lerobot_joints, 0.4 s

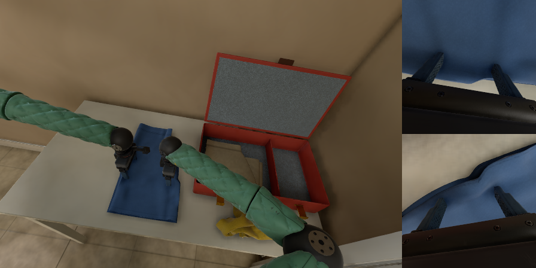R joints 87 42 -101 109 -97 78 -33, 724 -144 25, 0 0 -100, -98 -19 0, 90. L joints 92 33 -107 110 85 -74 -1, 690 42 25, 0 0 -100, -98 -18 0, 90. Torso joints 606. Base. Camera 357 -304 799, 64 10 -76, 30 -95 12
{"right_j1.pos": 87.1, "right_j2.pos": 42.4, "right_j3.pos": -101.3, "right_j4.pos": 109.2, "right_j5.pos": -97.3, "right_j6.pos": 78.0, "right_j7.pos": -32.9, "right_grip.pos": 82, "left_j1.pos": 91.7, "left_j2.pos": 32.7, "left_j3.pos": -107.2, "left_j4.pos": 110.5, "left_j5.pos": 85.0, "left_j6.pos": -74.0, "left_j7.pos": -1.1, "left_grip.pos": 82, "t1.pos": 605.8, "forward.pos": 0.0, "left.pos": 0.0, "turn_left.pos": 0.0}

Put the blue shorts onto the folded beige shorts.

{"right_j1.pos": 86.9, "right_j2.pos": 42.5, "right_j3.pos": -101.4, "right_j4.pos": 109.2, "right_j5.pos": -97.4, "right_j6.pos": 77.8, "right_j7.pos": -32.9, "right_grip.pos": 82, "left_j1.pos": 91.5, "left_j2.pos": 32.6, "left_j3.pos": -107.3, "left_j4.pos": 110.4, "left_j5.pos": 84.7, "left_j6.pos": -73.8, "left_j7.pos": -1.0, "left_grip.pos": 82, "t1.pos": 605.8, "forward.pos": 0.0, "left.pos": 0.0, "turn_left.pos": 0.0}
